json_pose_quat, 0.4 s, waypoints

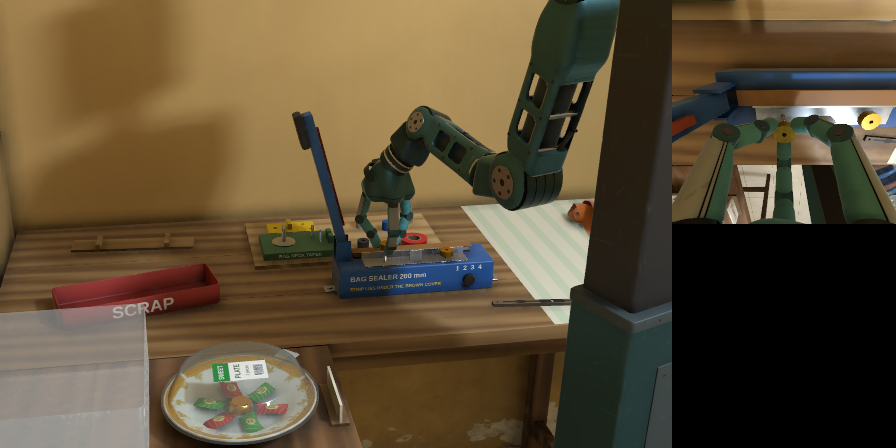R 484 31 104, 0 0 -100, -77 -63 0, 20, tips 0 -17 152, 16 9 152, -17 10 152. Base. Camera -856 953 834, 79 -48 -39, -51 -86 1
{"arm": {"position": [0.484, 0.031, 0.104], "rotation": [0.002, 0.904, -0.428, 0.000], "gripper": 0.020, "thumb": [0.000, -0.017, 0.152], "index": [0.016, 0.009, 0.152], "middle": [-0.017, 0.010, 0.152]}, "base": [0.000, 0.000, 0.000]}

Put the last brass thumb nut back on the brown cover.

{"arm": {"position": [0.486, 0.031, 0.094], "rotation": [-0.001, 0.903, -0.430, 0.002], "gripper": 0.006, "thumb": [0.000, -0.006, 0.146], "index": [0.002, 0.001, 0.145], "middle": [-0.002, 0.001, 0.144]}, "base": [0.000, 0.000, -0.001]}
